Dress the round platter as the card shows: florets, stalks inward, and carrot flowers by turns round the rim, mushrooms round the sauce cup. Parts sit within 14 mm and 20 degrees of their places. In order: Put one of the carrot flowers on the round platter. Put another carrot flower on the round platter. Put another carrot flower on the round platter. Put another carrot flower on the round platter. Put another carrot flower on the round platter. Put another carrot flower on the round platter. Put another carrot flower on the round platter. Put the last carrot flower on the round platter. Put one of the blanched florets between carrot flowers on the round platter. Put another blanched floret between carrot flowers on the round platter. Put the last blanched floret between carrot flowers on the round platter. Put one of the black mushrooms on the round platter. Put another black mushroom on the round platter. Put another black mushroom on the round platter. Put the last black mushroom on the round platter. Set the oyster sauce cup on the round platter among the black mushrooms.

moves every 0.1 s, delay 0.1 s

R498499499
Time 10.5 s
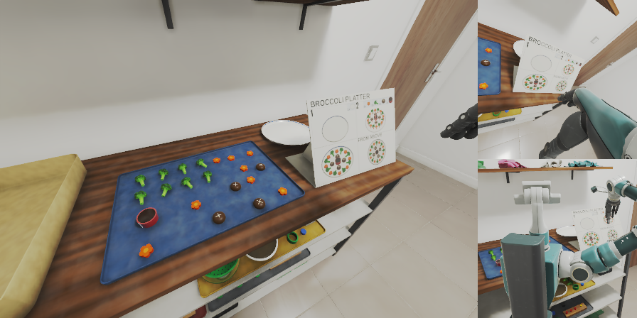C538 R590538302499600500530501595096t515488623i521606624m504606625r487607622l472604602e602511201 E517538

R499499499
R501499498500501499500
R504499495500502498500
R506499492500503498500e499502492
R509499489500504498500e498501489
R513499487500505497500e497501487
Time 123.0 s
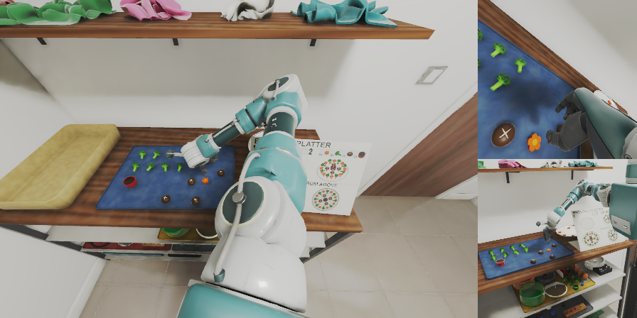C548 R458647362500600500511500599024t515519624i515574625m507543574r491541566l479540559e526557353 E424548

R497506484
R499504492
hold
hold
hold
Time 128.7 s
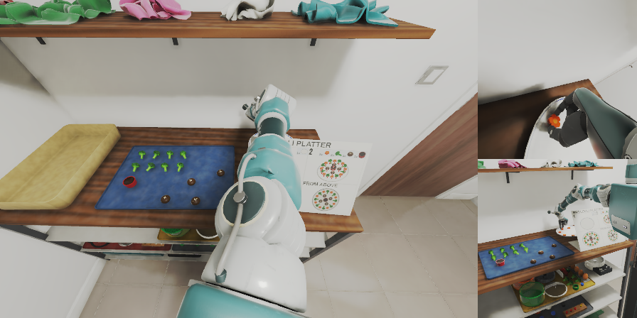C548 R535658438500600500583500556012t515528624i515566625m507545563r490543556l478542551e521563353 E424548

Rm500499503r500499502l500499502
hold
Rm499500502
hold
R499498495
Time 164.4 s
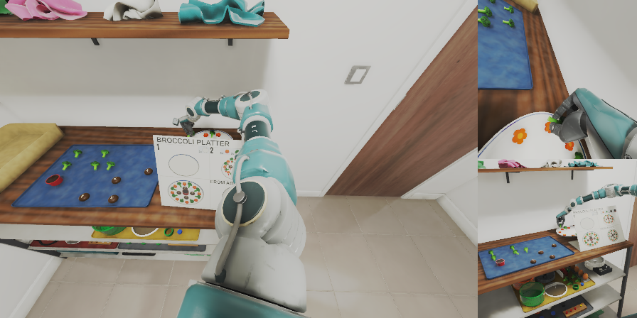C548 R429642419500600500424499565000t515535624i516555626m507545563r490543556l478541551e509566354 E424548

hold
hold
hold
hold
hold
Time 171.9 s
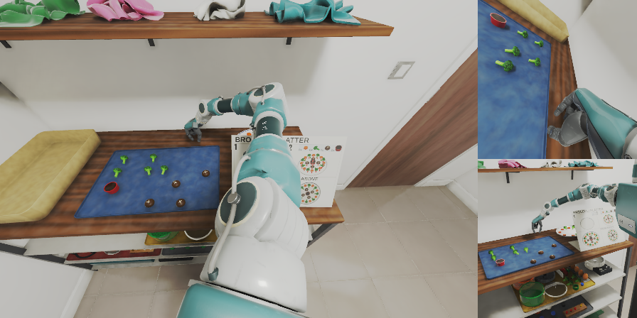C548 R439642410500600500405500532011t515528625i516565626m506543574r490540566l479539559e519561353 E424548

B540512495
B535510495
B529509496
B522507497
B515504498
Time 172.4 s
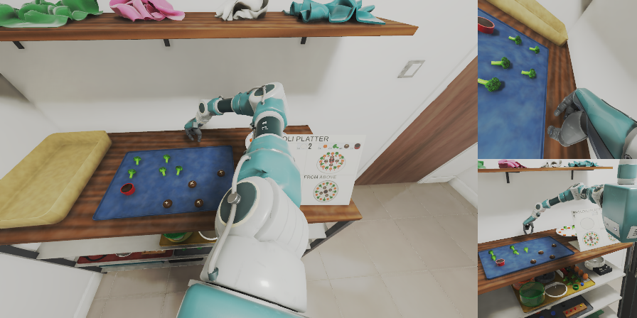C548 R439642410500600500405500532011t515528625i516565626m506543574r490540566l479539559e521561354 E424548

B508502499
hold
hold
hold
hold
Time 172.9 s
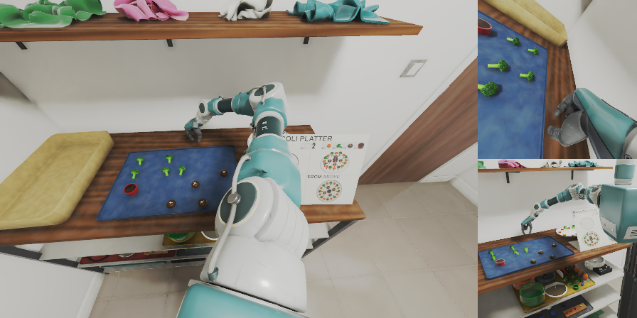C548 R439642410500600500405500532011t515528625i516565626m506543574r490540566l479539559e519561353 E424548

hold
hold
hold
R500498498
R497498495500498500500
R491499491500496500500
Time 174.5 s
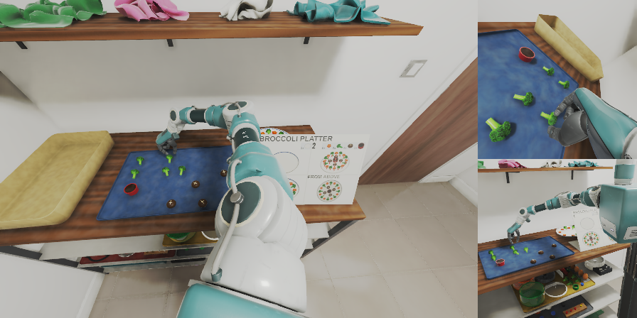C548 R409647389500600500401500485011t515528625i516565626m506543574r490540566l479539559e498574353 E424548

R500500498500500500500
R500499498
hold
hold
R501499498
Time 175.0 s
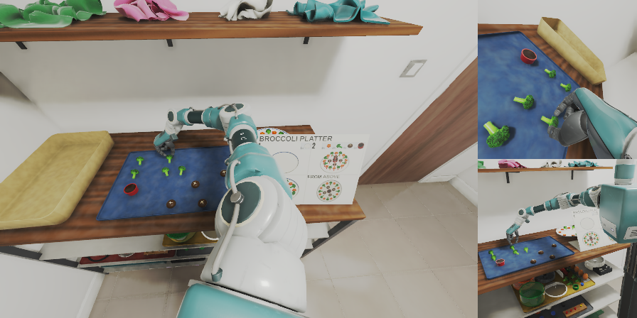C548 R407648388500600500402500483011t515528625i516565626m506543574r490540566l479539559e497574353 E424548

hold
R500500498t499498500i499502500
R498502498
R496505497t500498500
R496510497500501500500
R496515498
R498518498
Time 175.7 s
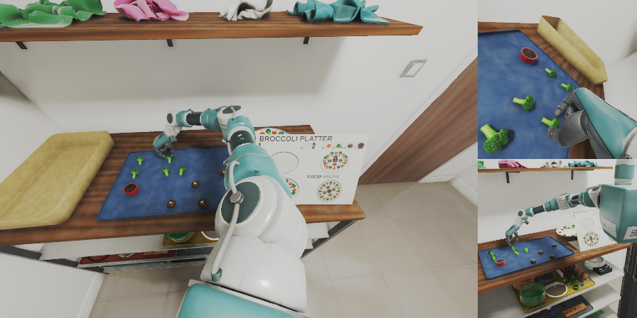C548 R406651388500600500401500483014t515526625i515567626m506543574r490540566l479539559e494577352 E424548

R500516498
R501512498e492505497
R501507498501501500500
hold
R502502499i500502500
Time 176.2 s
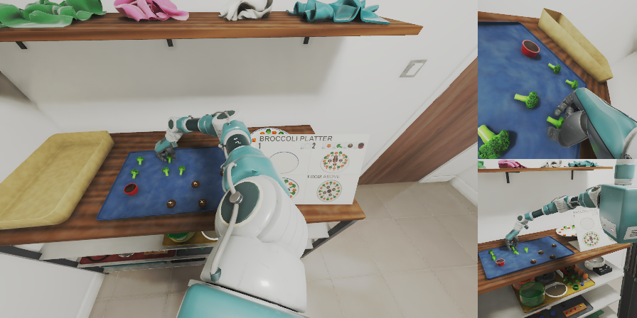C548 R405658388500600500401500484014t515526625i515566626m506543574r490540566l479539559e491579351 E424548

hold
Ri500503500
Rt500506500i500496500
hold
Rt500506500
Rt499506500i500494500
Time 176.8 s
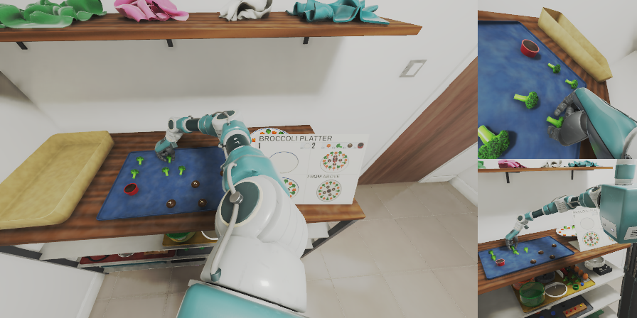C548 R405658388500600500401500484009t515530625i515565626m506543574r490540566l479539559e491579351 E424548

Rt499505500i500494500
Rt500506500i501493500
Rt500506499i501492499
Rt500506499i501492499
Rt500502499i500495499
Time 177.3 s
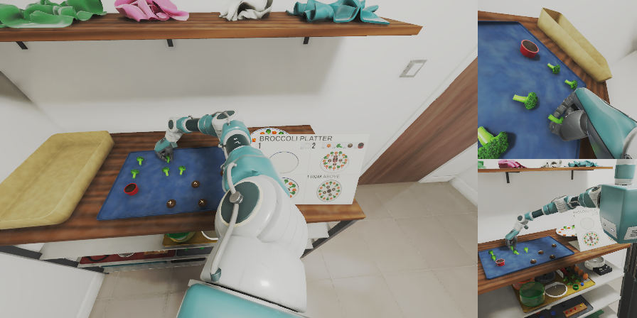C548 R404657388499600500401499485000t515537625i516560626m506543574r490540566l479539559e491579351 E424548

Rt501506498i501492497
Rt501510497i502488496m500500497r500500497l500500498
Rt501512496i502486495
Ri502487496r500500497l501500497
Rt502512496m501500497r500500497
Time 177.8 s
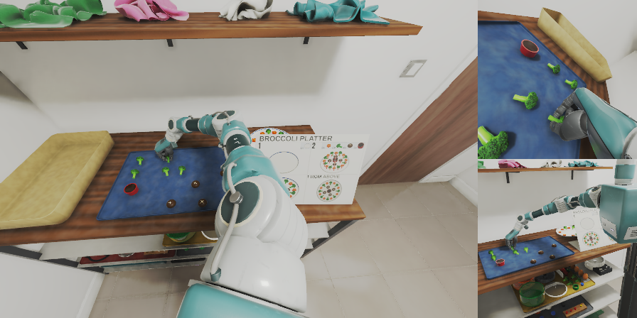C548 R405658388499600500401499485000t515538624i516558626m506543571r490540563l479540557e491579351 E424548

R503500498m501500497l501501498
R502496498m500500497r500500497l500500498
R502489499m500500497r500500497l500500498
R502481499500501500500
R506475500500504500500m500500497r500501497l500501498
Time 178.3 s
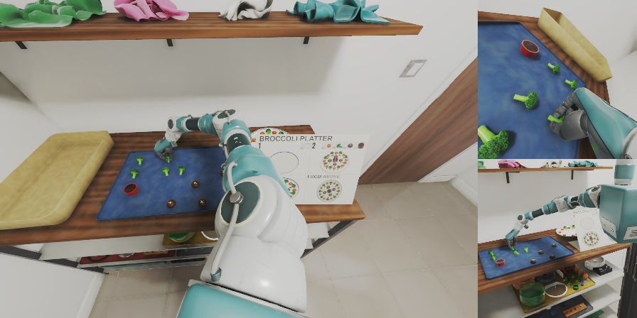C548 R405655388500600500401500485000t515538624i516558626m506544567r490540559l479540554e493577352 E424548

R511473504500509500500
R518475509500516501500m500500497l500501498
R524478513500522501500
R531484517500528500500m500501498r499501499l500501499
R535490519500532500500
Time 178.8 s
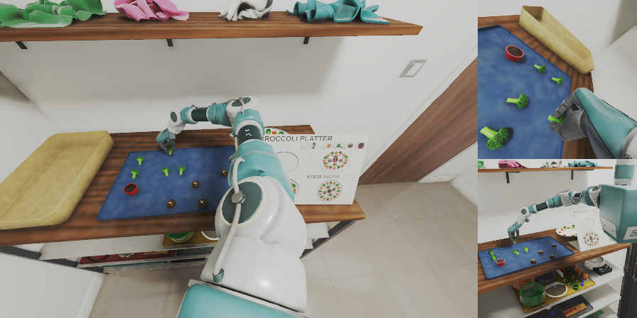C548 R412644392500600500400500506000t515538624i516558626m507544564r490541557l478541552e504569354 E424548

R536496519500534501500
R536498519500535501500r500502499
R537499518499535500500
R537499517499536500500
R537499516500536500500
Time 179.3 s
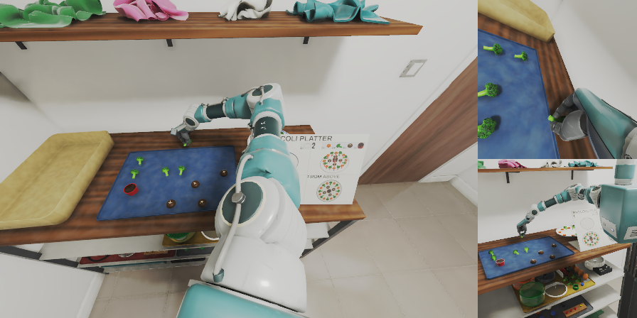C548 R432642404500600500425500567000t515538624i516558626m507545563r490543556l478542551e520560353 E424548

R537499515501535500500
R538499513500535500500
R538499512500536500500
R537499510500536500500
R537499508500535500500
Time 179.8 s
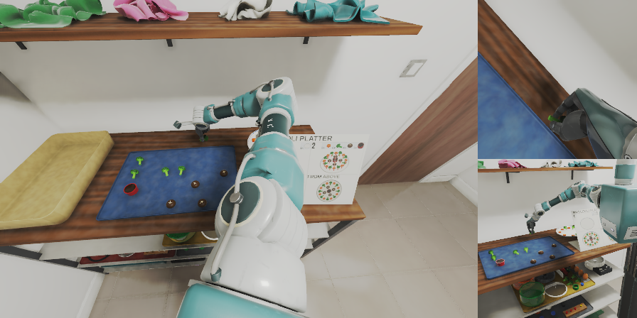C548 R451642412500600500481500598000t515538624i516558626m507545563r490543556l478542551e524557353 E424548

R538499507500535500500
R538499505500535500500
R538499503500535500500
R537499501500535500500
R538500499500535499500
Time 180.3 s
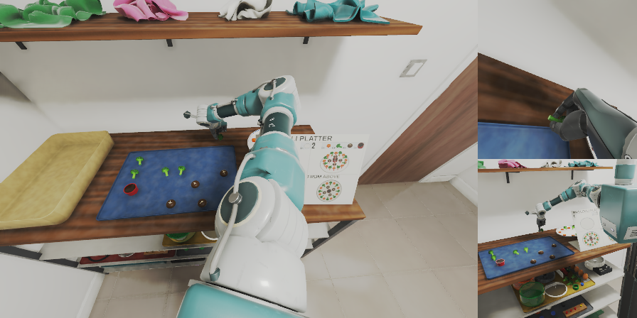C548 R471641416499600500543500590000t515538624i516558626m507545563r490543556l478542551e525556352 E424548

R538500497500535499500
R538500495499536500500
R538499493499536500500
R538499492500535500500
R538499491500535500500
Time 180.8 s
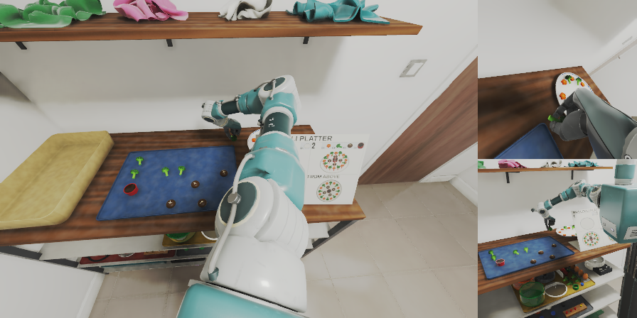C548 R491642414500600500588500547000t515538624i516558626m507545563r490543556l478542551e526556352 E424548

R538499490500535500500
R539499489500535500500
R539499487500535500500
R539500486500535501500
R538503486500534501500
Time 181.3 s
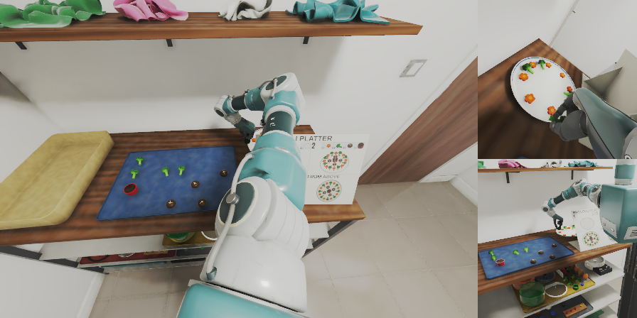C548 R509642410500600501600500491000t515538624i516558626m507545563r490543556l478542551e527554352 E424548

R537507487499532500500e502505500
R532511488499528500500
R524515490500522500500
R517517492500516500500
R509517495500509500500
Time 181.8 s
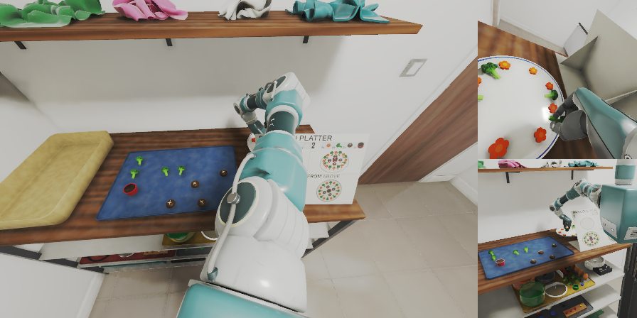C548 R526646404500600500581500441000t515538624i516558626m507545563r490543556l478542551e528555351 E424548

R504517497500504500500
R501516498
R500513498
R500509499
R500505498
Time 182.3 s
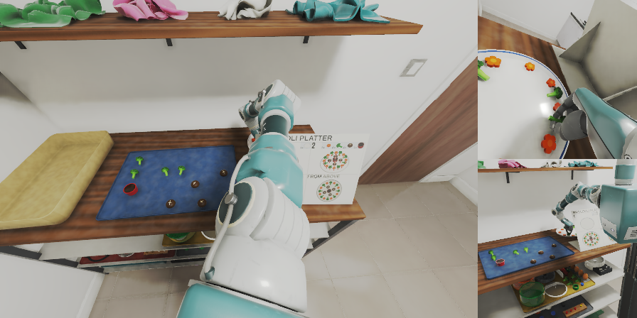C548 R529656403500600500575500434000t515538624i516558626m507545563r490543556l478542551e523561353 E424548

hold
hold
R500499498t501506498i501494498
Rt499500500i500501500
R500498498t500499500
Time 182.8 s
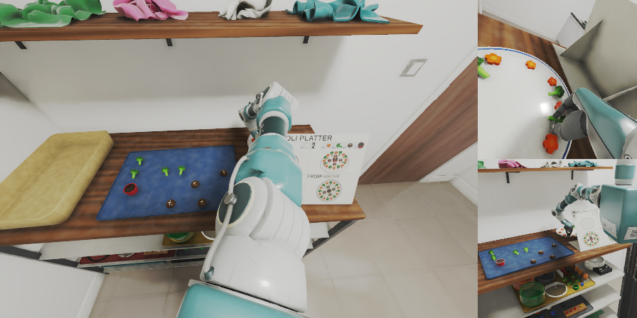C548 R529657403500600500575500434000t515537624i516558626m507545563r490543556l478542551e523561353 E424548

Rt500499500i500502500
R500497498t501498500i500502500
R500497498t500497500i499503500
R500494498t500492500i499507500m500500503r500498504l501498502
R500491498t500494500i499505500m500500505l500499503
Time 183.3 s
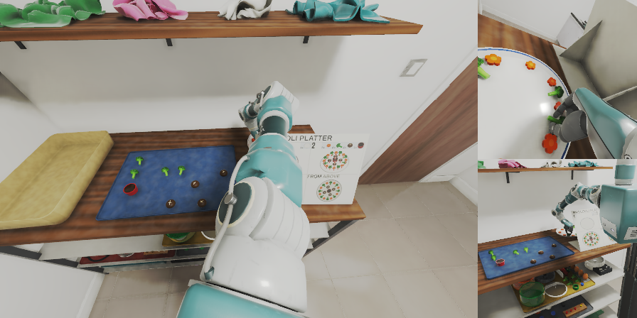C548 R529656403500600500575500434004t515534625i515562626m507545563r490543556l478542551e523560353 E424548

R500485498i500503499m500497506r500498507l501498506
R497481498500499500500m500499506
R489478500500497500500m500501504r500499504l500500503
R479478501500495500500t500499500m500501504r500500502l500500502
R467480504500492500500r500500502l500500502
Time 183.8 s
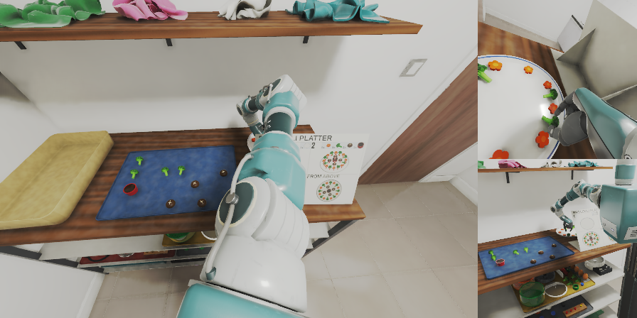C548 R525647404500600500577500436011t515529625i515566625m507544571r490540564l478540557e527556352 E424548

R458484506500489500500r500500502
R448490506500487500500m499500501
R443495506500486500500
R441498504500485500500e465518506
R442500501500485500500m500500501e462515504
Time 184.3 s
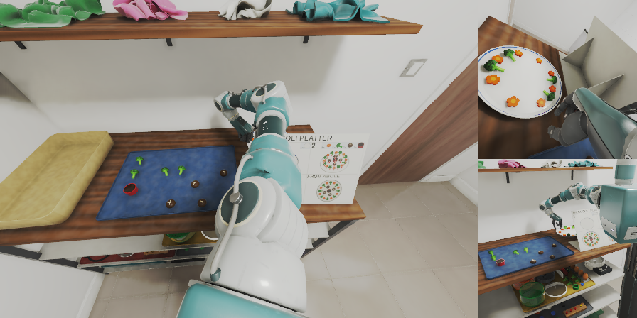C548 R501641407500600500589500455011t515528625i515566625m506543574r490540566l478539559e520560353 E424548

R443499498501485500500
R444500494501484500500
R444499490500484500500
R444499487500485500500
R444500482501485500500
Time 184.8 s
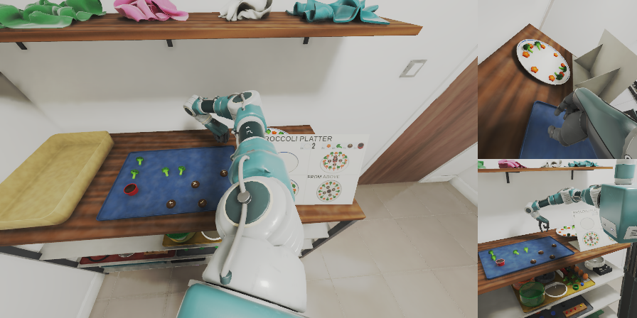C548 R471642405500600499598500481011t515528625i515566625m506543574r490540566l478539559e503567354 E424548

R445500478501485500500
R446500474500485500500
R446500471500485500500e467504493
R445501467500485500500e466503491
R445502464500485500500e464505489
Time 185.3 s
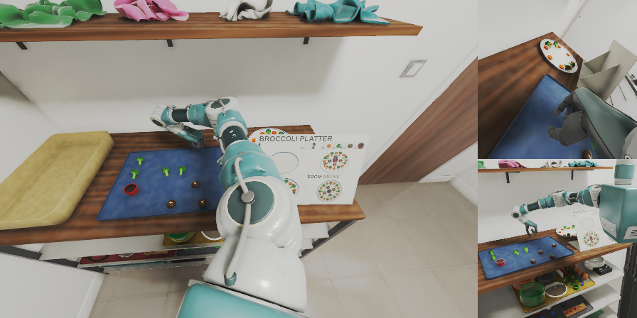C548 R439642392500600500599500511011t515528625i515566625m506543574r490540566l478539559e484570351 E424548

R446505460500485500500e463507487
R448506459500485500500
R451506460500486501500
R457506463500488501500
R467506470500491501500
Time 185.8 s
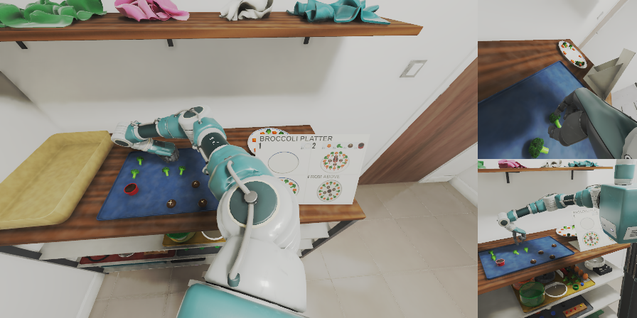C548 R413645372500600500593500536011t515528625i515566625m506543574r490540566l478539559e466574344 E424548

R476505478500493500500
R487504488500496500500
R495503494
hold
hold
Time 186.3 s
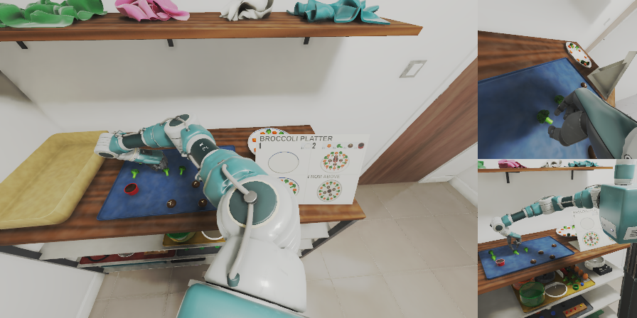C548 R406648366500600500591500542011t515528625i515566625m506543574r490540566l478539559e461576340 E424548

R501499498
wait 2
R501499498501499500500
R502500499t500498500i500502500
R504501500500499500500
R506505501500498500500
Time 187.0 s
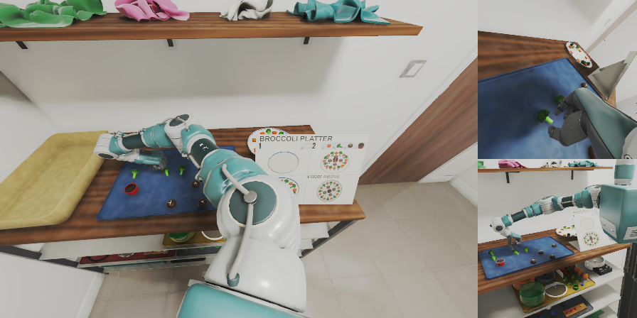C548 R406648366500600500590500543012t515527625i515567625m506543574r490540566l478539559e461576340 E424548

R507511500500497500500
R507515500
R504518500500499500500
R502516499500499501500
R501513498
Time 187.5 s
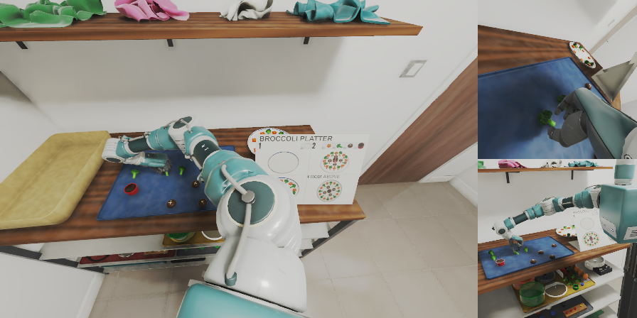C548 R408655367500600500589500546014t515526625i515568625m506543574r490540566l478539559e462579340 E424548

R502507499
hold
hold
hold
Rt501506500i500496500
hold
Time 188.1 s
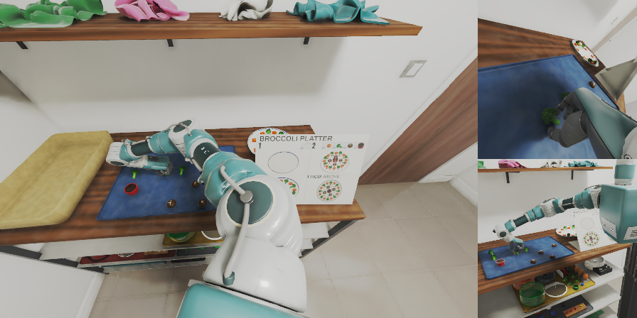C548 R408658367499600500589501546014t515526625i515568625m506543574r490540566l478539559e462580340 E424548

Rt501507500i500496500
Rt500506499i500496500
Rt500506499i500496500
Rt500506500i500495500
Ri501495500
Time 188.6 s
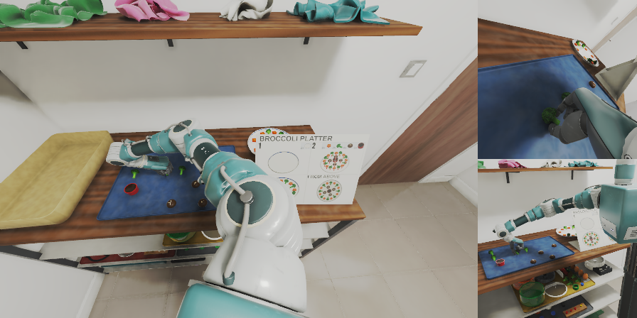C548 R408658367499600500589501546003t515534624i516561625m506543574r490540566l478539559e462580340 E424548

Rt500504500i501495500
Rt499505500
R500501498t500504498i500496498
Rt501508497i501491497m500500497r500500498l501500498
Rt501511495i502487495r500500497
